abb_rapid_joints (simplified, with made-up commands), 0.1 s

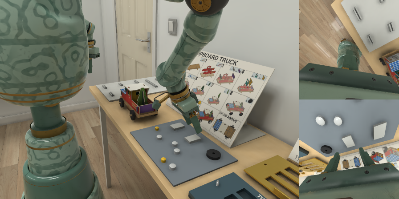R joints 66 74 -123 114 33 -63 132, 302 -441 70, 33 -28 -90, 55 83 -6, 60. L joints 46 46 -74 118 89 -109 -57, 333 191 145, 0 2 -100, 34 -94 -2, 0. Torso joints 465. Base. Camera -312 -755 450, 71 59 -39, 64 -77 0
T_ROB_R: MoveAbsJ [65.6,73.5,-123.3,113.7,33.3,-62.6,132.3], v10, fine, tool0;
T_ROB_R: g_MoveTo 60.2;
T_ROB_L: MoveAbsJ [45.9,45.6,-73.5,118.0,88.5,-108.9,-57.1], v10, fine, tool0;
T_ROB_L: g_MoveTo 0.0;
Set_torso [464.9];
Set_base [0.0,0.0,0.0];

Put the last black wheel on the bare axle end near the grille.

T_ROB_R: MoveAbsJ [56.4,78.8,-122.5,111.2,10.1,-62.5,147.7], v400, fine, tool0;
T_ROB_R: g_MoveTo 63.2;
T_ROB_L: MoveAbsJ [45.9,45.5,-73.6,118.0,88.5,-109.0,-57.1], v10, fine, tool0;
T_ROB_L: g_MoveTo 0.3;
Set_base [0.1,0.0,0.0];
